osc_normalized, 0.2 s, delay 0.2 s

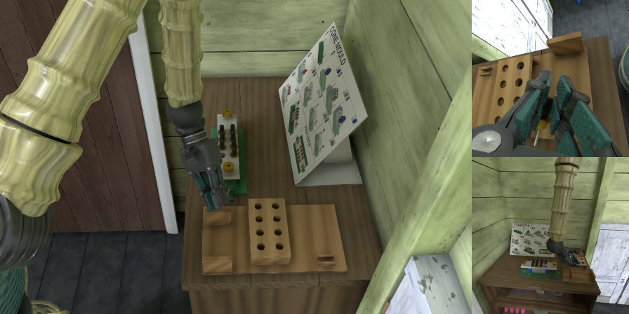R 463 -393 945, -45 -50 -74, -8 85 -52, 11. Base. Camera -162 -662 1852, 63 22 -74, 33 -94 0

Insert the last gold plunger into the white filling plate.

[0.155, 0.051, 0.068, -0.152, 0.245, 0.386, 0.87, 0.000, 0.000, 0.000]
